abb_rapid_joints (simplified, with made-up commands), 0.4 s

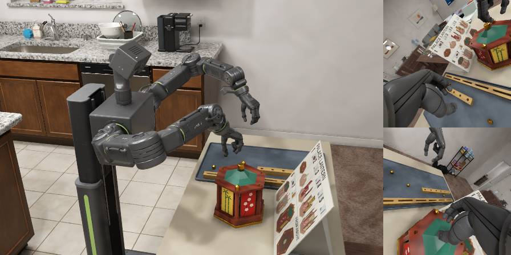R joints 117 44 -99 113 92 -59 33, 492 -69 245, 0 0 -100, 76 64 0, 24, tips 13 21 104, 20 57 105, 6 58 106, -8 34 55, -18 33 50. L joints 128 58 -115 108 99 -57 18, 526 213 247, 0 1 -100, -86 50 0, 24, tips 13 -21 104, 20 -58 105, 5 -58 105, -8 -34 55, -18 -33 50. Torso joints 682. Base. Camera 678 -1396 979, -22 88 -43, 97 24 -2
T_ROB_R: MoveAbsJ [116.7,43.6,-99.5,113.0,92.0,-58.9,33.0], v10, fine, tool0;
T_ROB_R: g_MoveTo 24.0;
T_ROB_R: Set_thumb [12.6,21.0,104.4];
T_ROB_R: Set_index [19.8,57.4,104.8];
T_ROB_R: Set_middle [5.6,57.9,105.5];
T_ROB_R: Set_ring [-8.5,33.8,55.3];
T_ROB_R: Set_little [-17.5,32.5,49.7];
T_ROB_L: MoveAbsJ [128.3,58.5,-115.5,107.9,99.4,-56.6,18.2], v10, fine, tool0;
T_ROB_L: g_MoveTo 24.2;
T_ROB_L: Set_thumb [12.8,-21.1,104.4];
T_ROB_L: Set_index [20.2,-57.7,105.5];
T_ROB_L: Set_middle [5.3,-58.0,105.2];
T_ROB_L: Set_ring [-8.0,-33.6,55.2];
T_ROB_L: Set_little [-17.9,-32.7,50.1];
Set_torso [681.8];
Set_base [0.0,0.0,0.0];

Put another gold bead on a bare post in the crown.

T_ROB_R: MoveAbsJ [115.5,40.1,-100.5,115.7,87.0,-57.5,40.5], v60, fine, tool0;
T_ROB_R: g_MoveTo 27.1;
T_ROB_R: Set_thumb [12.6,19.0,104.4];
T_ROB_R: Set_index [19.8,59.4,105.8];
T_ROB_R: Set_middle [5.6,58.9,105.5];
T_ROB_R: Set_ring [-8.6,34.4,54.5];
T_ROB_R: Set_little [-18.0,32.6,49.2];
T_ROB_L: MoveAbsJ [127.2,63.0,-116.6,112.1,96.7,-54.7,17.4], v50, fine, tool0;
T_ROB_L: g_MoveTo 26.9;
T_ROB_L: Set_thumb [12.7,-19.1,104.4];
T_ROB_L: Set_index [20.2,-58.7,105.5];
T_ROB_L: Set_middle [5.3,-59.1,105.1];
T_ROB_L: Set_ring [-8.1,-33.8,55.1];
T_ROB_L: Set_little [-17.8,-32.4,49.5];
Set_base [0.1,-0.1,0.0];
